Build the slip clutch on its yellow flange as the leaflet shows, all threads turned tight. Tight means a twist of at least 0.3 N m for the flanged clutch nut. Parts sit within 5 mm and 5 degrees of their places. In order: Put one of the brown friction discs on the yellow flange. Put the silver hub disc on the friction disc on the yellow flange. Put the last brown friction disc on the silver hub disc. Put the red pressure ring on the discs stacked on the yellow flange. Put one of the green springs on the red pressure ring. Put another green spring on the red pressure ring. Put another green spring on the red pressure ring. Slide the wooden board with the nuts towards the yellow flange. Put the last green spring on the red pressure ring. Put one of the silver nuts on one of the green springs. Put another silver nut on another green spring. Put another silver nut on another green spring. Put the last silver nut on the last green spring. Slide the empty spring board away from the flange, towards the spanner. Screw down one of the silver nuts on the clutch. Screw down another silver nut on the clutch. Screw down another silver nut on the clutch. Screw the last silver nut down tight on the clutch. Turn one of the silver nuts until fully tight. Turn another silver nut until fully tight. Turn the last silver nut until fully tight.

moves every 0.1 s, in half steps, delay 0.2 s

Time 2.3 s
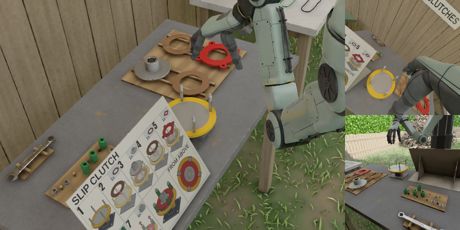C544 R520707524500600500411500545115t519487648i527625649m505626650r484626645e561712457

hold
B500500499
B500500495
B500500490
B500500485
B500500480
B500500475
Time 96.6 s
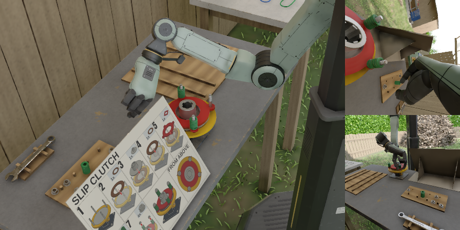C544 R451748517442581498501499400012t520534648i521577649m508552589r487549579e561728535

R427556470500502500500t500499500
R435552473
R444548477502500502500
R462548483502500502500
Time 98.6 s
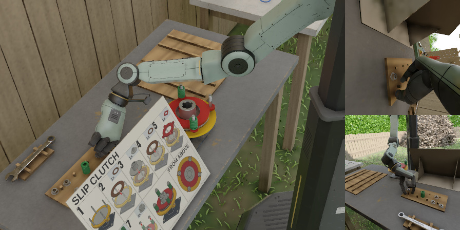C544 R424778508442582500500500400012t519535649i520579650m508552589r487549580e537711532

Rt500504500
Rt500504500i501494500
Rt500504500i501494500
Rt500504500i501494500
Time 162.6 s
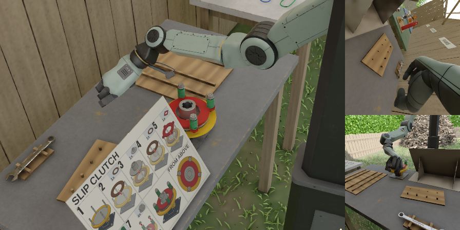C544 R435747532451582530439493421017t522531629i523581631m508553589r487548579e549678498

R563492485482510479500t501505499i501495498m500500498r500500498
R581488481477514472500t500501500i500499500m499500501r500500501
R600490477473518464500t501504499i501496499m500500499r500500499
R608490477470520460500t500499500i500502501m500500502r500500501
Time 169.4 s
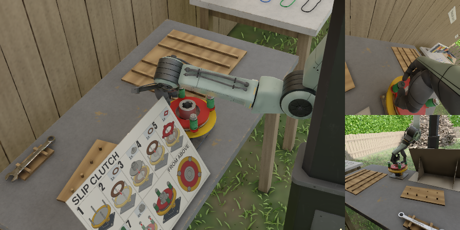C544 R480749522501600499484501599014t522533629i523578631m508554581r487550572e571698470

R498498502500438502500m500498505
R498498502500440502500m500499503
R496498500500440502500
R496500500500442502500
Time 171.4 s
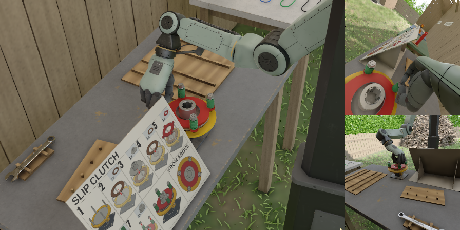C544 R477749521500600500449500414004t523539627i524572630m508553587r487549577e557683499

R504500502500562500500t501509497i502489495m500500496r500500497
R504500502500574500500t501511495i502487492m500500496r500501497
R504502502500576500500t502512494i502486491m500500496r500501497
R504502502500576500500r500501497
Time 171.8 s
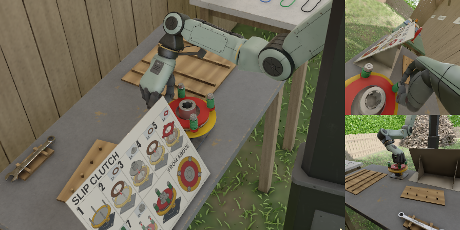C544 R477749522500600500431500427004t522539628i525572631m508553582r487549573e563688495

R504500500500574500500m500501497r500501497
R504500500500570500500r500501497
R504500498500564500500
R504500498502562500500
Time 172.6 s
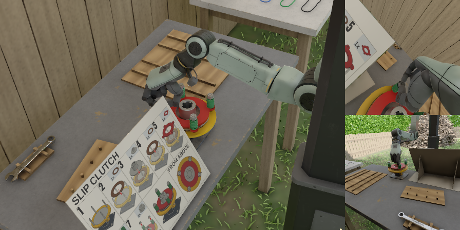C544 R478749522500600499403500524004t523539628i525572631m508554577r487551568e582701476

R502500498502560500500
R502500498502560500500
R502500498500560500500
R502500498500560500500
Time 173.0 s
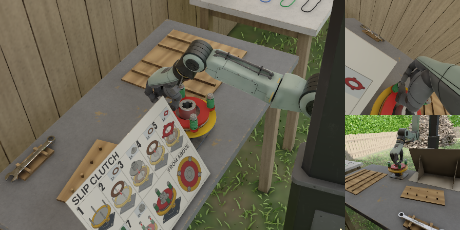C544 R479749522500600500423500563005t523539628i525572631m508554577r487551568e583702472

R502500498500560500500
R502500496500566500500
R500500496500570498500
R500500496500570498500
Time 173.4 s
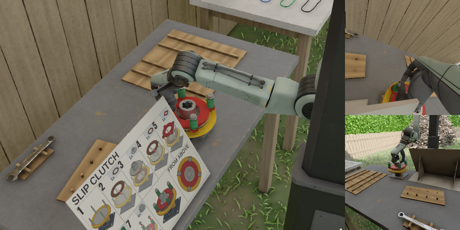C544 R480749522499600500459500591005t523539628i525572631m508554577r487551568e578700470

R500500496500574498500
R500500498500578498500
R500500498500574500500t501508497i501491495
R500500498500562500500t500502500i500499500
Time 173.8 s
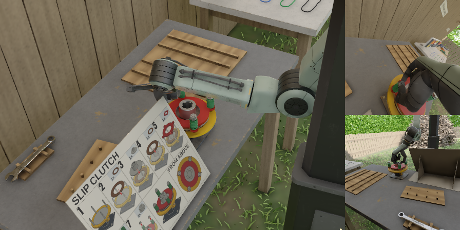C544 R480749521499600500512500599005t523539628i525572631m508554577r487551568e564695471

R500500498500544498500t500499500i500501500
R500500500500522498500
Rt500499500i500502500
Rt501499500
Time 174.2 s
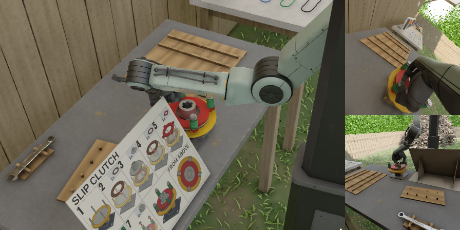C544 R480749521500600501556499583006t523538628i525572631m508554577r487551568e550687473

Rt501495501i500504500
hold
Rt500496500
R500500500498498500500t499500500i499502500m500499505r500499504
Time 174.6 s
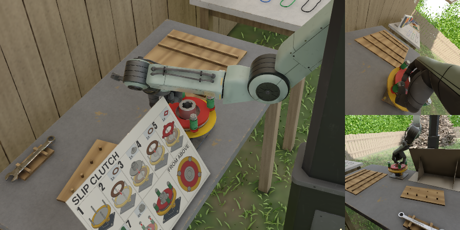C544 R480749521500600501558499582009t523536628i525574631m508554577r487551568e549686474

R500498500498490500500t499502500m500500507r500499506
R500498500500476500500m500500507r500499506
R500500500500452500500m500500507r500499507
R500500502500430500500m500499506r500499506
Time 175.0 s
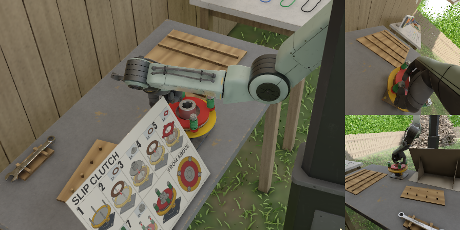C544 R480749521500600500555500584013t522533628i524578631m508553581r487550571e550687474

R500500504500422502500r500499505
R500500504500422502500
R500500502500426502500m500500501
R500500502500428502500
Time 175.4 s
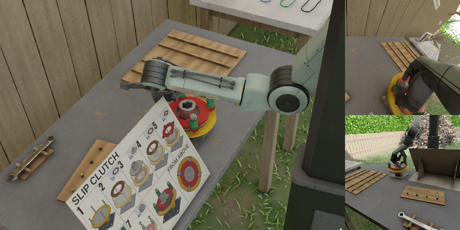C544 R480749521501600499511501599011t522535629i524578631m508552588r487549578e564695471

R498500502500432502500
R498498502500438502500
R498498502500440502500
R498500502500440502500
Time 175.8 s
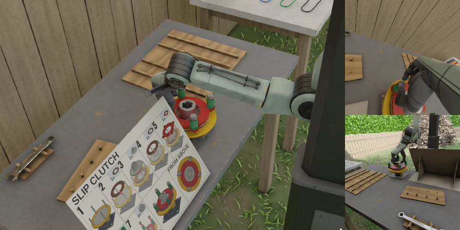C544 R479749522501600500457501590011t522535629i524578631m508552589r487548579e578700470

R498500502500442502500
R498500500498442502500
R498500500498442502500
R498500500498442502500
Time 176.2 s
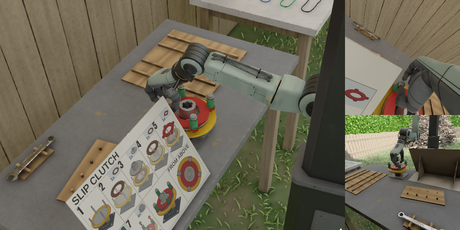C544 R479749522501600501421500562011t522535629i524578631m508552589r487548579e583702472

R498500500498442500500
R498500500500442500500
R498500500500442500500
R498500500500440500500t500502500i500497500
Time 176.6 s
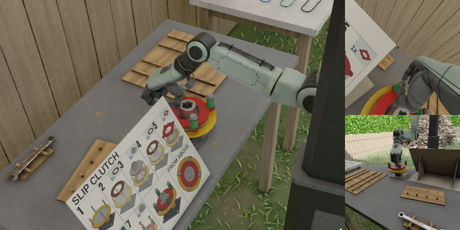C544 R479749522500600500402500521011t522535629i524578631m508552589r487548579e582701476

R498500500498436500500t500505500i500495500
R498500498498432498500i500495500
R498500498500430498500i501494500
R498500498500426500500t500498500i501494500
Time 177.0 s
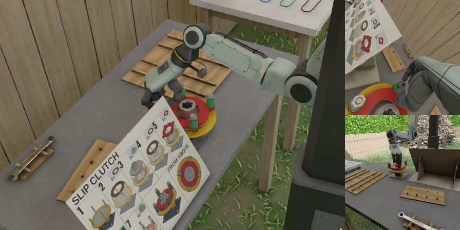C544 R478749522500600500403500475008t522536629i524576631m508552589r487548579e576697484

R498500498498422500500t500500498i501497498
R498500498500424498500t500507496i501493495m500500497r500500498
R500500498500436498500t501513494i502489493m500500496r500500496
R502498498500456498500t501515494i502487493
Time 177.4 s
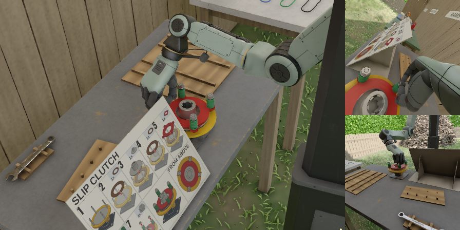C544 R477749521499600500432499427007t523536629i524572632m508552589r487548579e563688495

R504496498500486498500t501515494i503486493m500500496r500500496
R504498500500516498500t501513495i503487494m500500496r500500497
R502498500500546500500t501511495i502488494m500500496r500500497
R504498502500566500500t501513494i502487493m500500496r500501497
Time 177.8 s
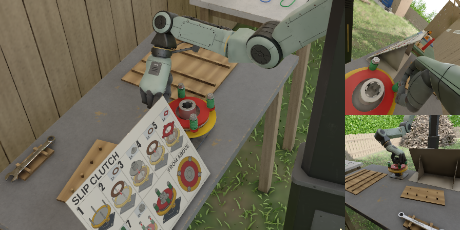C544 R477749521500600500459500409006t523537629i524572631m508552585r487549575e554680501

R504500502500574500500t502515493i502485491m500500496r500501497
R504500502500576500500r500501497
R504500502500578500500m500501497r500501497
R504500500500576500500
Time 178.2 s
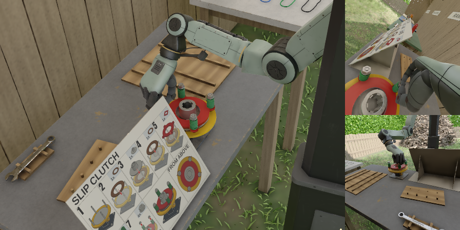C544 R478749522500600500425500434006t522537629i524572632m508552580r487549571e565690493

R504498500502570502500
R504498500502566502500m500501499r500502499
R504500500500562500500
R502500500500560500500
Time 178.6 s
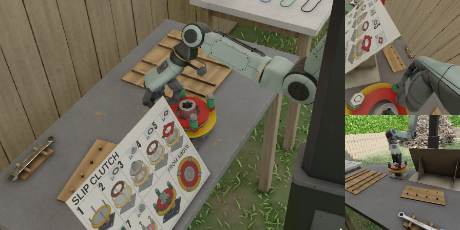C544 R478749522500600500401500485006t522538629i524572632m508553577r487550568e577698482

R504498500502560500500
R504498498502560502500
R502500498500560502500
R502498498500558500500
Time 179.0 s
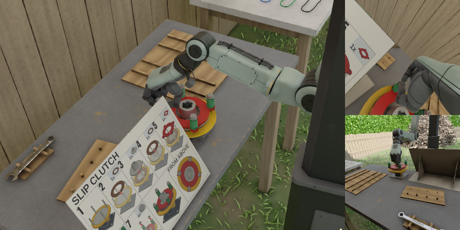C544 R479749522500600499405501531006t523538629i524572632m508554576r487552568e583701475

R502498498502558500500
R502500498502560500500
R502498498500560500500
R502498498500562500500
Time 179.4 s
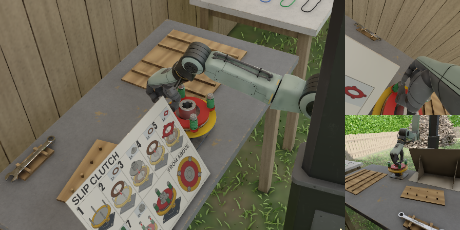C544 R479749522500600500427500569006t523538629i524572632m508554576r487552568e583702471

R502500498502566500500
R502500498502570500500
R500498498500572500500
R500500498500576500500
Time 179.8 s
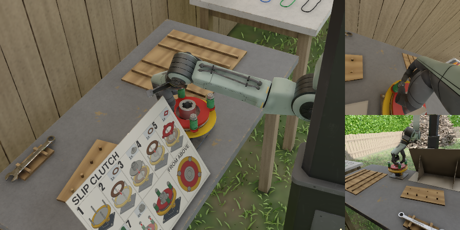C544 R480749522500600500467500594006t523538629i524572632m508554576r487552568e576700470

R500500498500580500500
R500498498500578498500t501510495i502489494
R500498498500564498500t500503499i500497499
R500498500500546500500t500499500i500501500
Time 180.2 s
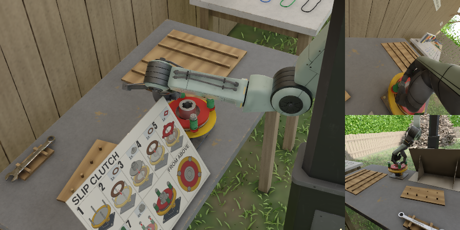C544 R480749521499600500524500597006t523538629i524572632m508554576r487552568e561693471

R500498500500516500500
R500498502500482500500t501499500i500502500
R500500502500450500500t501499500
R502502502500428500500t500496500i499504500
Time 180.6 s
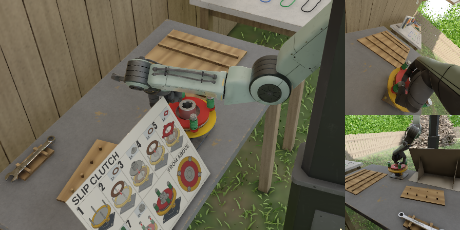C544 R480749521500600500555500584008t522536629i524573632m508554576r487552568e551687473

R500500504500420500500t500495500i499504500
R500498504500422500500t499498499i499505499m500499505r500498505
R500500502500426502500t500501500i500502499m500498509r500499506
R498500502500428502500t499503500m500498509r500499506
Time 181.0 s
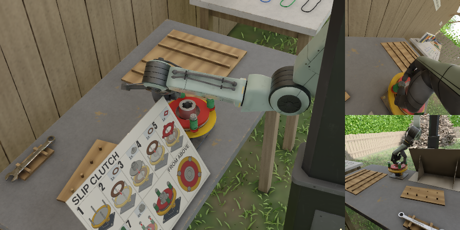C544 R480749521500600500509500600013t523533629i523576632m508554576r487552568e565695471

R498500502500432502500m500500507r500499506
R498500502500438502500m500500505r500498505
R498500502500440502500r500498505
R498498502500440502500
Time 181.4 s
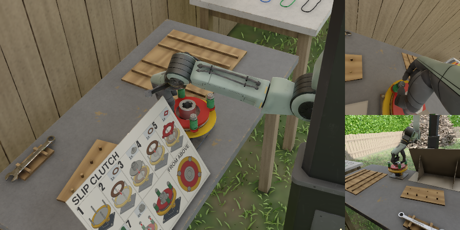C544 R479749522501600500456500590012t522534629i523578631m508552586r487550575e578700470

R498500500498440502500m500500501
R498500500498442502500
R498498500500442502500
R498498500500442502500
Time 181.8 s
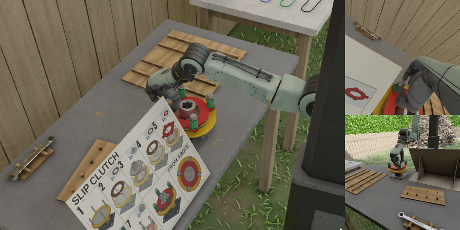C544 R479749522501600500421500561011t522535629i523578631m508552589r487548580e583702472

R498500500498442500500
R498500500498442500500
R498500500500442500500
R498500500500440500500t500503500i500496500
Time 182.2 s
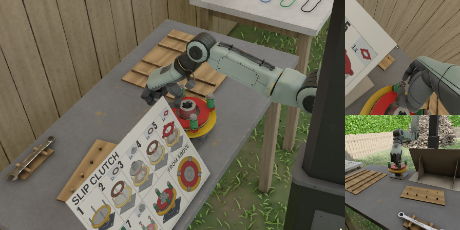C544 R479749522500600500402500520011t522535629i523578631m508552589r487548580e582701476

R498500500498434500500t500504500i500495500
R498500498498430498500i500495500
R498500498500430498500t500503500i501495500
R498500498500426500500t500498500i501495500
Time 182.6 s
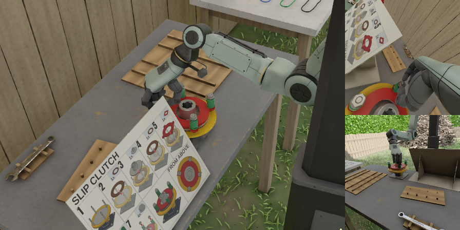C544 R478749522500600500404500473008t522537629i523575631m508552589r487548580e575697484

R498498498498422500500t500498499i500499499
R500498498498426498500t500504497i501494497m500500499r500500499
R500500498500438498500t501511495i502490494m500500496r500500496
R502498498500458498500t502515493i503486492
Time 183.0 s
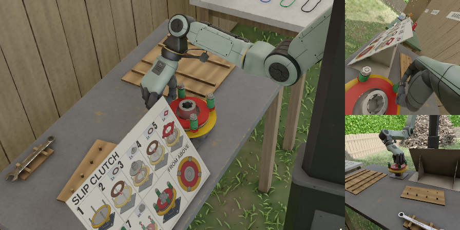C544 R478749521499600500433499425007t522536629i524572632m508552589r487548580e563688495

R502498500500490498500m500500496r500500496
R502498500500520498500t502516493i503485492m500500496r500500497
R502498502500548500500m500500496r500500497
R502500502500566500500m500500496r500500497
